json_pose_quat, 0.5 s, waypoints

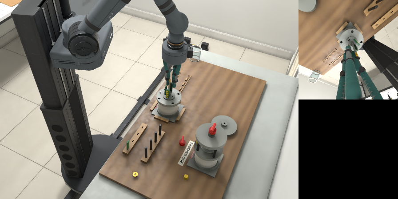R 449 -40 176, -1 1 -100, -34 -94 -1, 17. Base. Camera 482 -1013 1070, -9 69 -72, 99 13 0
{"arm": {"position": [0.449, -0.040, 0.176], "rotation": [0.004, -0.985, 0.174, 0.006], "gripper": 0.017}, "base": [0.000, 0.000, 0.000]}

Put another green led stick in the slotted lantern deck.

{"arm": {"position": [0.449, -0.040, 0.168], "gripper": 0.013}}
